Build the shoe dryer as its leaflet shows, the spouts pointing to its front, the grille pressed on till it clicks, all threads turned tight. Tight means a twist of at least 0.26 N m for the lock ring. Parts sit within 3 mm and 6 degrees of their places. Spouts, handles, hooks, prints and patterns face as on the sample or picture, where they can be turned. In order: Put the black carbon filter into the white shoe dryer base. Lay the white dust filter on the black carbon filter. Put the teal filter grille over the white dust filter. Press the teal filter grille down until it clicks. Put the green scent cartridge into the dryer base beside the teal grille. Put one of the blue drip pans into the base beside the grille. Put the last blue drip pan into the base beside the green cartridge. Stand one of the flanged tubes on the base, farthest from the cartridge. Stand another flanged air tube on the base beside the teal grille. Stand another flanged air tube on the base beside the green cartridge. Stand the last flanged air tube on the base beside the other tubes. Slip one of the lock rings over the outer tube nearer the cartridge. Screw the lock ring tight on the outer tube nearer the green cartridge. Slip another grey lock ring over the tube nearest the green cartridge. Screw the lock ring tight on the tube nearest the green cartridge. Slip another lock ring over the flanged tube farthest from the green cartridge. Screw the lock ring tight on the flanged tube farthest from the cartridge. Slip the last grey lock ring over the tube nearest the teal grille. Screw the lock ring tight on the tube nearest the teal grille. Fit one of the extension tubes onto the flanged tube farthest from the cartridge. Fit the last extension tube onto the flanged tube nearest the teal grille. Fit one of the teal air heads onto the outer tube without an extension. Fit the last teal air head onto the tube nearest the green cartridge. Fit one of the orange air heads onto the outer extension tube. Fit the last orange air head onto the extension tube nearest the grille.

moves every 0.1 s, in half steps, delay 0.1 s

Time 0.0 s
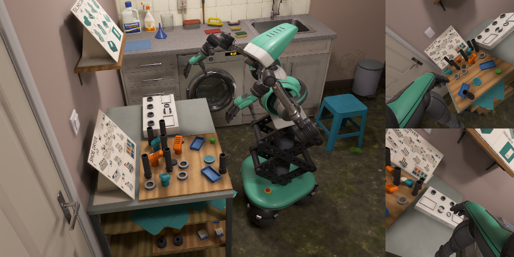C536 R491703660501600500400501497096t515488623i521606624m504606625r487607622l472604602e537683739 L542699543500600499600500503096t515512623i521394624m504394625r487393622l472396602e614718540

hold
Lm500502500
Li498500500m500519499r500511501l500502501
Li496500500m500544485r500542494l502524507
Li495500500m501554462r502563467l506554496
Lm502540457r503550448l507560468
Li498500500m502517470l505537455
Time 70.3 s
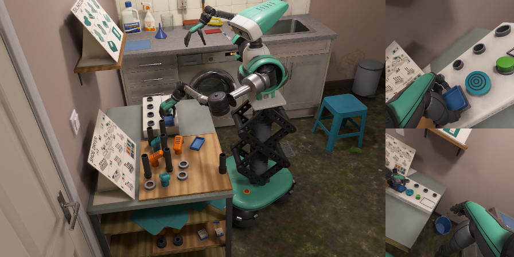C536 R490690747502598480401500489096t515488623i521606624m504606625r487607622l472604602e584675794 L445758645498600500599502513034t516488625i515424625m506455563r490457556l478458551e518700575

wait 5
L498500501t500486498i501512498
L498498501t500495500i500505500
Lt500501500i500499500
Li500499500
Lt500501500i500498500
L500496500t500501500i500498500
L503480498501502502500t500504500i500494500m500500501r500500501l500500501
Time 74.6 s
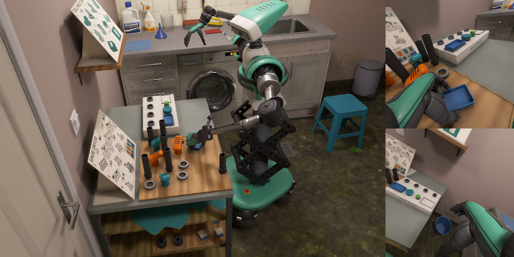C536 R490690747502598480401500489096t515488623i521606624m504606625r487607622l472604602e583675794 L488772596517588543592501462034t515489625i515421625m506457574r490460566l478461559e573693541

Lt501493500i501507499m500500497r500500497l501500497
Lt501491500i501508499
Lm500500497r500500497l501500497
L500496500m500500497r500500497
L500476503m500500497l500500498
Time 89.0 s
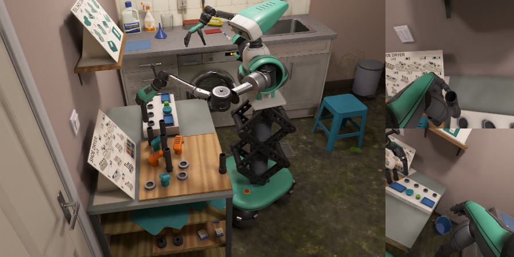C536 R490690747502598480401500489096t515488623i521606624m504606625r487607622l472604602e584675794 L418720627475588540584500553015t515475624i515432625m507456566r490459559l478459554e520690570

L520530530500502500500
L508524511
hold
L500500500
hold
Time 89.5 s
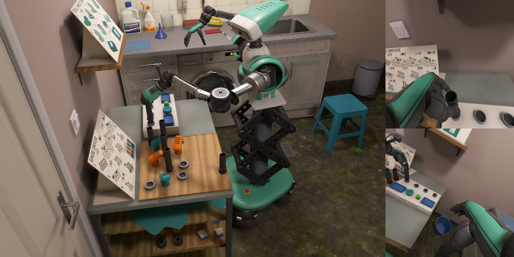C536 R490690746502598480401500489096t515488623i521606624m504606625r487607622l472604602e584675794 L422725633475588540585500553015t515475624i515432625m507456566r490459559l478459554e520692570

hold
L500504500
L500508500500500503500
L500510500
hold
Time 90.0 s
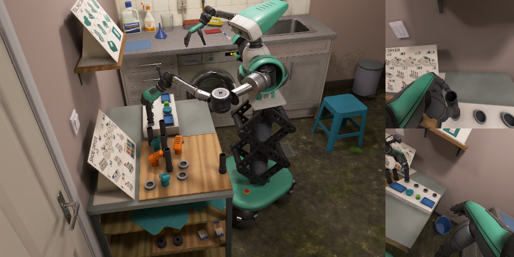C536 R490690747502598480401500489096t515488623i521606624m504606625r487607622l472604602e584675794 L422726633474588540585501553015t515475624i515432625m507456566r490459559l478459554e520692570

L500506500
L501508502
L501512502
L500512500
L502512499
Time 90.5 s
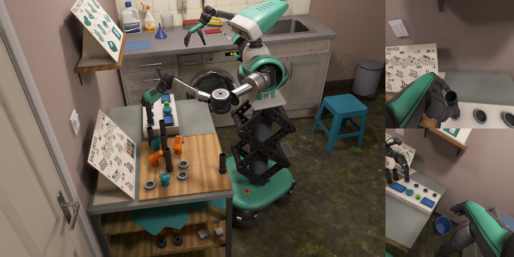C536 R490690747502598480401500489096t515488623i521606624m504606625r487607622l472604602e584675794 L422729633474588540585501553015t515475624i515432625m507456566r490459559l478459554e520693570

L502510499
L500510500
L500510500
L500508500
hold
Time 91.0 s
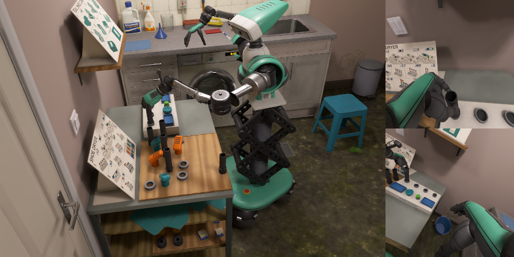C536 R490690747502598480401500489096t515488623i521606624m504606625r487607622l472604602e584675794 L422731633474588540585501553015t515475624i515432625m507456566r490459559l478459554e520695570

hold
Lt500496500i501504500
L500500500t500499500i500501500
Lt500501500i500499500
Lt500502500
Lt500502500i500498500
L500496500t500503500i500497500
L500476500t500506500i500494500m500500502r500500501l500500501
L502456496t500502500i500498500m500500505r500500503l500502503
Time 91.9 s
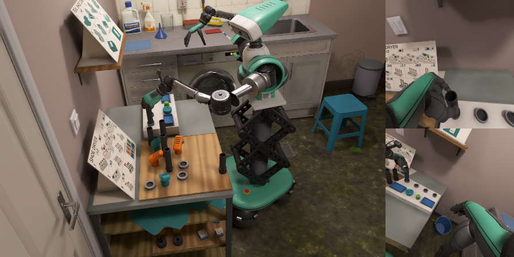C536 R490690747502598480401500489096t515488623i521606624m504606625r487607622l472604602e584675794 L422732633474588540585501553019t515477624i515429625m506457566r490459559l478459554e520695570

L512450469t500505500i500495500m500500506r500500504
L525456437500498500500t500504500i500496500m500500505l501501504e536478454
L535472409500496500500r500500502l501500502e552482439
L538488397m500500502r500500502l501500502e563490436
L540500393502496499500
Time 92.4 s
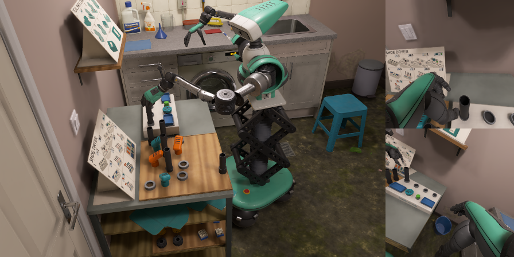C536 R490690747502598480401500489096t515488623i521606624m504606625r487607622l472604602e584675794 L426722622473588539584502554029t515484624i515422625m506457573r490459563l479461558e527690562

L540504393l500500501
L542506395499496498500r500501501
L540506393
L542508395500498497500r500501501
L540508393502496499500
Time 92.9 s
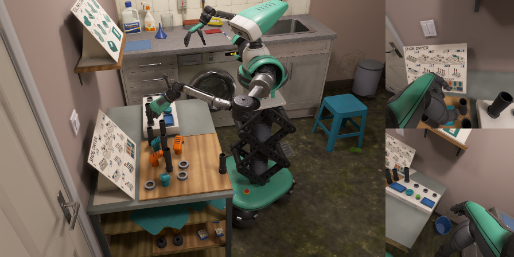C536 R490690747502598480401500489096t515488623i521606624m504606625r487607622l472604602e584675794 L436723595472588538582501557030t515484624i515422625m506457574r490459565l479461559e545690549

L540510393e574490473
L540512393500496500500e571486478
L540514393
L542518395499496498500
L538524400499496498500
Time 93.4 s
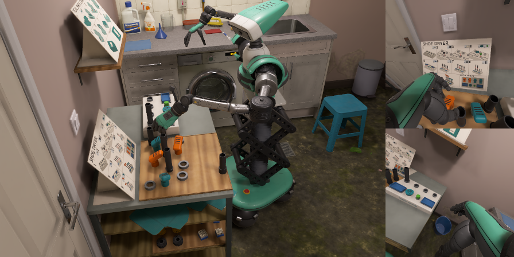C536 R490690747502598480401500489096t515488623i521606624m504606625r487607622l472604602e584675794 L446725567471588538581501559030t515484624i515422625m506457574r490460566l479461559e563688542

L535530409
L526540434500498500500
L516546461
L507534485
hold
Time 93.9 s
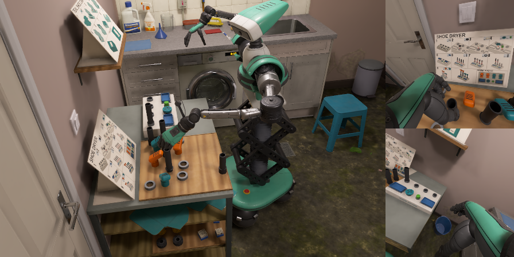C536 R490690746502598480401500489096t515488623i521606624m504606625r487607622l472604602e584675794 L453734547471588537580500560030t515484624i515422625m506457574r490460566l479461559e572688540

hold
hold
hold
L500518500
L500538500t500497500i500503500
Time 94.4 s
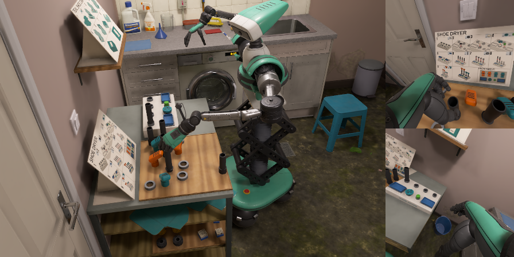C536 R490690747502598480401500489096t515488623i521606624m504606625r487607622l472604602e584675794 L453736547471588537580501561030t515484624i515422625m506457574r490460566l479461559e573688540

L503544500t500495500i500505500
L500534500500498500500i500505500
L500518500t500496500i500505500
Lt500496500i500505500
Lt500496500i500505500
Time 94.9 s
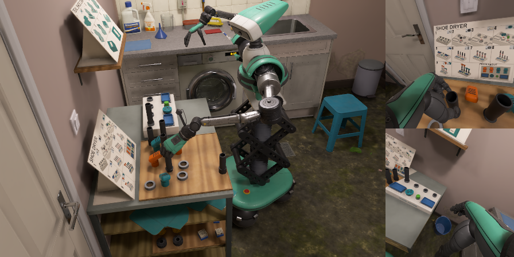C536 R490690746502598480401500489096t515488623i521606624m504606625r487607622l472604602e584675794 L453744547471588537579500561021t515479624i515428625m507457574r490460566l479461559e572690541

L502500499t500496500i500505500
Lt500496500i500505500
Lt501500500i500501500
Lt501496499i501505499m500500499r500500499l500500499
Lt500495499m500500497r500500497l500500497
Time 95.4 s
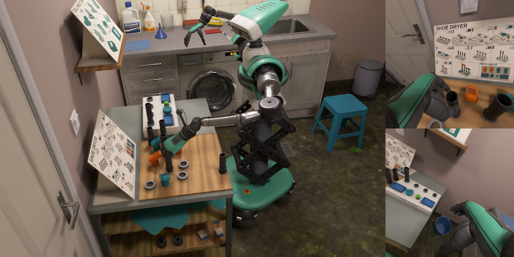C536 R490690747502598480401500489096t515488623i521606624m504606625r487607622l472604602e584675794 L453744547471588537579500561017t515476624i515432626m507457574r490460566l479461559e572690540

Lt500493499i501506499l501500497
Lm500500497r500500497
L500496500m500500497r500500497l501499498
L501478502m500500497
L504456505i500506498m500500497r500499498l500499498
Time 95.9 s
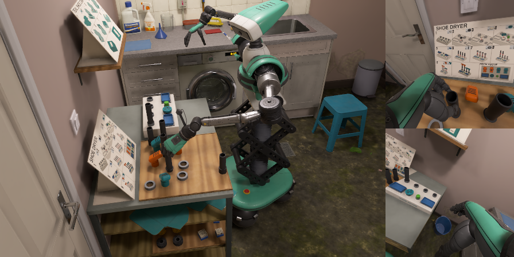C536 R490690747502598480401500489096t515488623i521606624m504606625r487607622l472604602e584675794 L453744547471588537579500561015t515475624i515433626m507457569r490460561l479460555e572690540

L512434516
L524422532502498499500
L538424554i501506499m500499499r499499499
L545434571
L546448586500498500500
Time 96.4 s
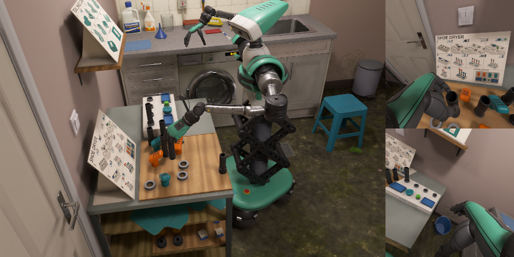C536 R490690747502598480401500489096t515488623i521606624m504606625r487607622l472604602e584675794 L459727555471588537578500562016t515475624i515433625m507456567r490459560l479460554e577686540

L543458592
L538468602
L533476605502500499500
L524482609502498499500
L515484611
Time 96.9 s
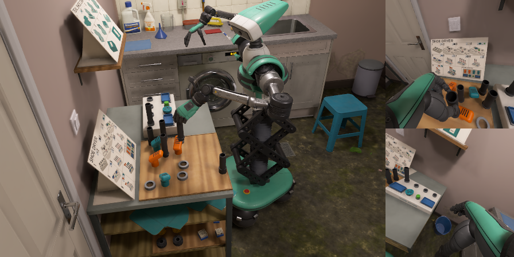C536 R490690747502598480401500489096t515488623i521606624m504606625r487607622l472604602e584675794 L470718579470588536577500564016t515475624i515433625m507456566r490459559l479460554e582684540

L505488611
L496492612502498499500e412508508
L485494611
L476494609
L467500607
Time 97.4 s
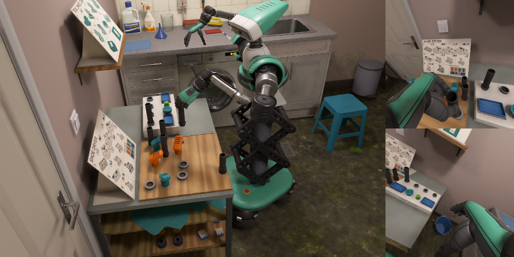C536 R490690746502598480401500489096t515488623i521606624m504606625r487607622l472604602e584675794 L470715608469588536576500565016t515475624i515433625m507456566r490459559l479460554e563687542

L457500604500498500500
L447502596e386504564
L438502591500498500500e396500572
L430504584500498500500e409500575
L425504580e420502577
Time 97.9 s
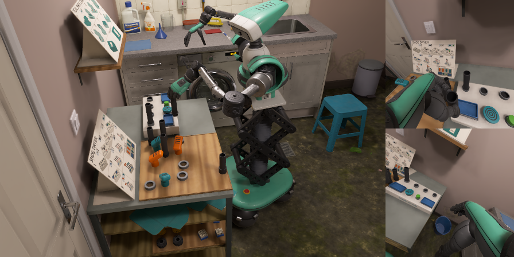C536 R490690747502598480401500489096t515488623i521606624m504606625r487607622l472604602e584675794 L457716633469588535575499566016t515475624i515433625m507456566r490459559l479460554e533689556

L417506573500498503500e429500579
L411508565500498503500e438500581
L406510557e446500582
L404514548501498502500e453502582
L407514539501496502500e464502576
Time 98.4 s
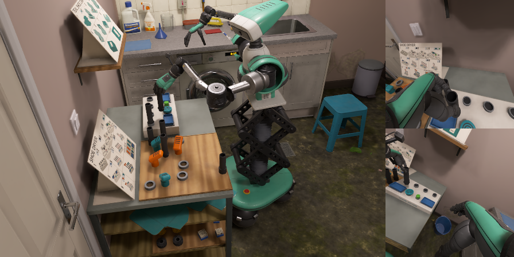C536 R490690747502598480401500489096t515488623i521606624m504606625r487607622l472604602e584675794 L435718651469589534574500567016t515475624i515433625m507456566r490459559l479460554e515689577

L417520526e471504569
L439528515
L465534506
L484524499
hold
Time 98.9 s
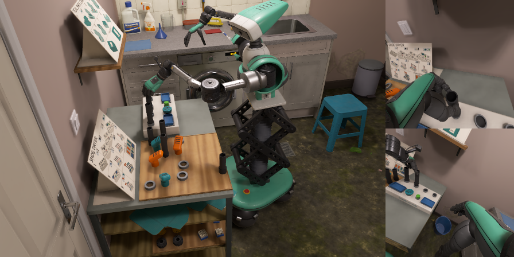C536 R490690747502598480401500489096t515488623i521606624m504606625r487607622l472604602e584675794 L419725657469589534573499569016t515475624i515433625m507456566r490459559l479460554e509690592

hold
hold
hold
L499504498501500502500
L500508497
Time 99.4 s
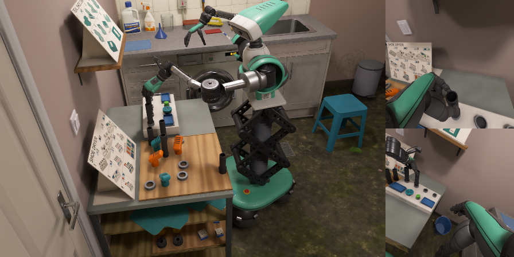C536 R490690747502598480401500489096t515488623i521606624m504606625r487607622l472604602e584675794 L419725657468588534573500569016t515475624i515433625m507456566r490459559l479460554e509691592

L500510497501500502500
hold
L502506499
L502508499
L500510500
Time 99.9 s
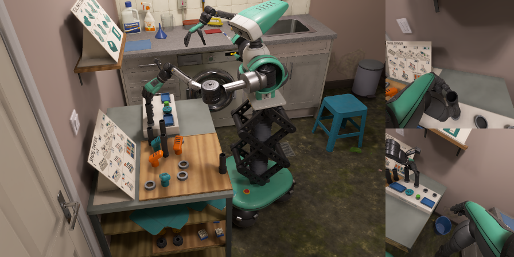C536 R490690747502598480401500489096t515488623i521606624m504606625r487607622l472604602e584675794 L419727656467588535573500569016t515475624i515433625m507456566r490459559l479460554e509692592

L500510500
L500510500
L500512500
L500512500
L502512499
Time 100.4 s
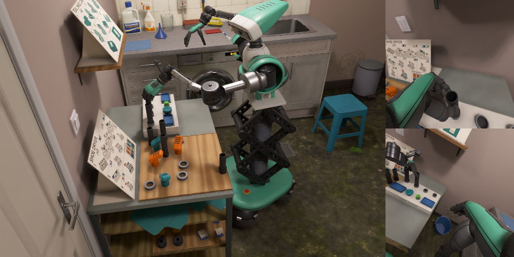C536 R490690747502598480401500489096t515488623i521606624m504606625r487607622l472604602e584675794 L419730656467588535573500569016t515475624i515433625m507456566r490459559l479460554e510694592

L502508499
hold
L500498500
hold
hold
L500500500
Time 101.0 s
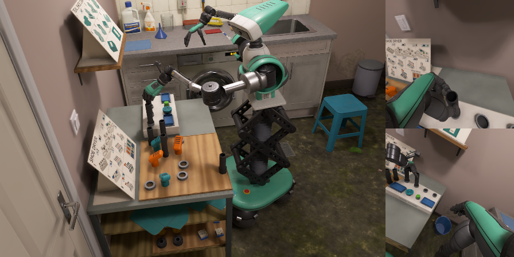C536 R490690747502598480401500489096t515488623i521606624m504606625r487607622l472604602e584675794 L419731656467588535573500569016t515475624i515433625m507456566r490459559l479460554e510694592

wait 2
Lt501496499i500504499
L500498500t500499500i500501500
Lt500501500i500499500
Lt500501500i500499500
Lt500502500i500498500
L500496500t500503500i500497500
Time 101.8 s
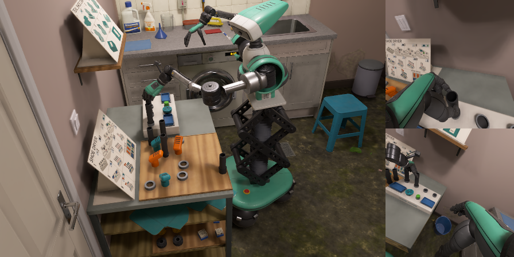C536 R490690747502598480401500489096t515488623i521606624m504606625r487607622l472604602e584675794 L419731656467588535573500569019t515477625i515431626m507456566r490459559l479460554e510694592

L500478500t500506500i500494500m500500502r500500501l500500501
L502460496t500501500i500498500m500501504r500501503l500501502
L510452473t500505500i500494500m500501505r500501505l500501504
L520458443500502500500m500500505l501501504
L530472416
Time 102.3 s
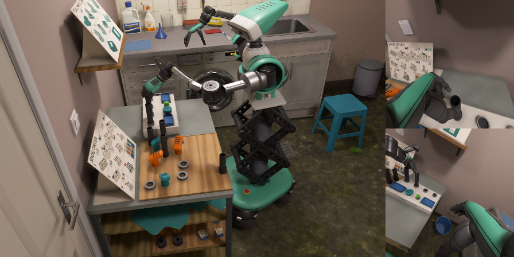C536 R490690747502598480401500489096t515488623i521606624m504606625r487607622l472604602e584675794 L420724653467588535573500569026t515482625i515425626m507457571r490460563l478461557e510692590

L536486404500504500500r500500502e543494414
L537498398499504498500m499500501l500500501e552496412
L535502399499504498500e558500417
L536508401500504497500e561506425
L535506399502504499500e568502427
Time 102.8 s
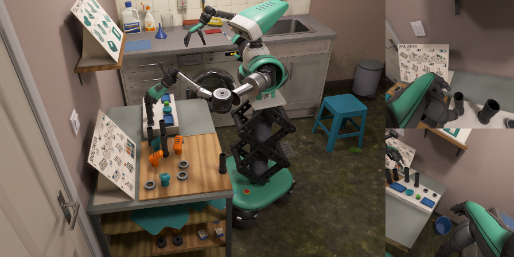C536 R490690747502598480401500489096t515488623i521606624m504606625r487607622l472604602e584675794 L429722625468588536575500566030t515485625i515422626m506456574r490460566l478461559e525692565

L537508398499504498500e572500432
L537510398499504498500e572496439
L537510398
L537512398500504500500
L536514401500504500500
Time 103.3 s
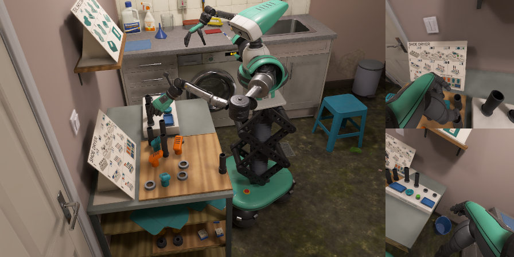C536 R490690747502598480401500489096t515488623i521606624m504606625r487607622l472604602e584675794 L437724602470588536577500564030t515485625i515422626m506456574r490460566l478461559e540691552

L536518401
L533524406499504498500
L530532416
L522544442
L513548468500502500500
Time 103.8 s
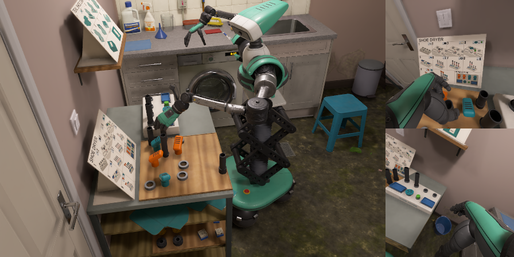C536 R490690746502598480401500489096t515488623i521606624m504606625r487607622l472604602e584675794 L446730578471588537579500562030t515485625i515422626m506456574r490460566l478461559e558691543

L504534489
hold
hold
L500498500
L500502500
L499518498
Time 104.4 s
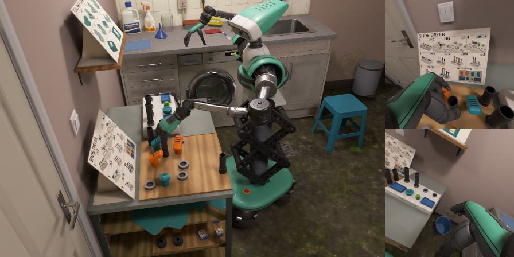C536 R490690747502598480401500489096t515488623i521606624m504606625r487607622l472604602e584675794 L447736576472588537579500561030t515485625i515422626m506456574r490460566l478461559e561692543

L500536497t500497500i500503500
L502540499t500495500i500505500
L500534500t500495500i500505500
L500520500t500495500i500506500
Lt500496500i500506500
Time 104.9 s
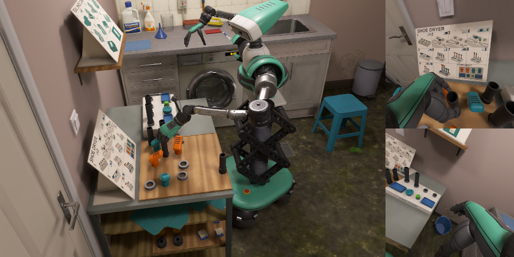C536 R490690747502598480401500489096t515488623i521606624m504606625r487607622l472604602e584675794 L446744576472588537579500561023t515480625i515426626m506456574r490460566l478461559e561694543

Lt500496500i500506500
Lt500495500i500506500
Lt500495500i500506500
Lt500498499i500503499
Lt500494498i500507498m500500499r500500498l500500499
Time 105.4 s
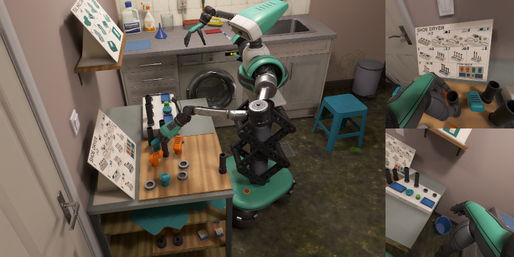C536 R490690747502598480401500489096t515488623i521606624m504606625r487607622l472604602e584675794 L446744575471588537579500561016t515476625i515433626m506456574r490460566l478461559e561694543

Lm501500497r500500497l501500497
Lt501493499
Lm500500497r500500497l501499497
L501494502m500500497r500500497
L500476503m500500497l500499498
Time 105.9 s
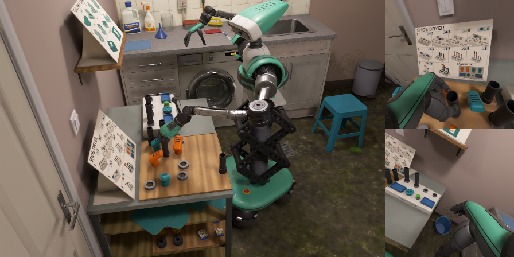C536 R490690747502598480401500489096t515488623i521606624m504606625r487607622l472604602e584675794 L446744575472588537579500561015t515475624i515433626m506456570r490460562l479460556e561694543

L500452503500498500500e503484498
L501426504t500494499m500500498r500499498l500499498e499476498
L503406510500498500500
L507398522500498500500
L511396534500498500500
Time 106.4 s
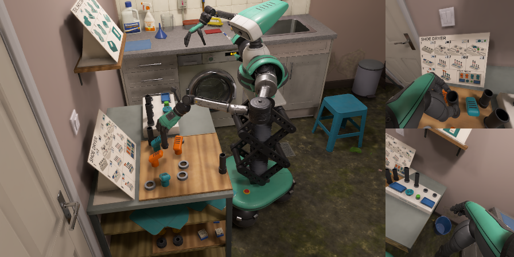C536 R490690747502598480401500489096t515488623i521606624m504606625r487607622l472604602e584675794 L447725578471588537578500562015t515475624i515433626m507456567r490459559l478459553e560689543

L512404553500498500500
L512414570500498500500
L509434590502498499500
L506450600502498499500
L500468607500498500500e434486529
